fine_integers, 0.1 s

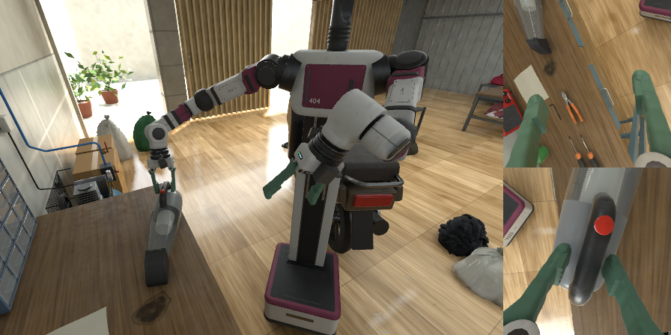R 310 -556 133, 22 11 -97, 44 -90 0, 40. L 517 -69 335, -7 -45 -89, -51 78 -36, 100. Camera 952 -35 639, -84 -24 -48, -27 96 -1
30961,-55647,13259,-29870,-6869,-3751,3952,51742,-6947,33476,7404,-27899,6424,10000

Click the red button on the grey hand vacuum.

30678,-55773,16237,-29917,-6882,-3632,7952,51707,-6927,33500,7409,-27902,6428,10000
